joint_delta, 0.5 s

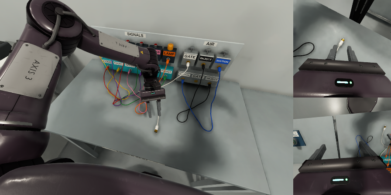R joints 12 146 5 111 -85 58 110, 344 -386 380, 0 0 -100, 0 100 0, 110. L joints 110 14 -136 84 -44 63 -170, 422 51 75, -59 -27 -76, -42 91 0, 33. Torso joints 738. Base. Head 14 52. Camera 128 16 582, 60 15 -79, 24 -97 0

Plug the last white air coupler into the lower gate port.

L486500502503506483504500 B500500500 E500500
